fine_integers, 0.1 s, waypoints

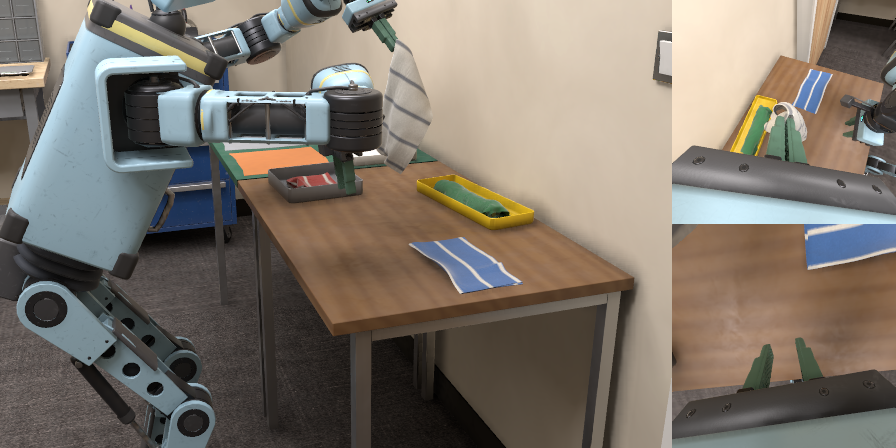R 453 -98 908, 13 1 -99, 8 -100 0, 32. L 609 36 1176, 37 -61 -70, -93 -26 -26, 2. Base. Camera -32 -1584 1381, 28 90 -34, 95 -30 -1
45308,-9806,90752,-31289,-1317,-2065,3220,60868,3613,117551,20572,-17352,10612,171,0,0,0

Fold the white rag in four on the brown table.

45318,-10439,90952,-30919,94,-1560,3519,60774,3825,117565,20244,-18620,10826,0,-3,-61,0
